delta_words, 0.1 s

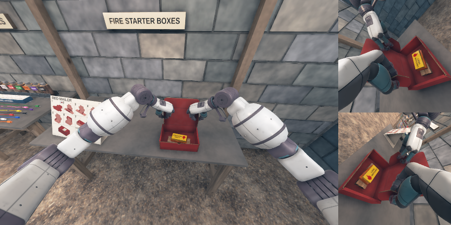R 171 480 550, 11 92 38, -96 0 28, 15, tips 21 33 152, 30 63 153, 6 75 154. L -28 480 567, -5 92 40, -99 1 -13, 6, tips 22 -40 152, 30 -59 152, 6 -75 153. Base. Camera 1456, 0 62 78, 100 0 0

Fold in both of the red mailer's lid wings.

R left 3 down 9 near 17 tipaway 9 tipright 1 close 15t502515497i500493498m500495499 L down 9 near 18 tipaway 9 tipright 1 close 6t501489498i499506499m500503500 B500500500
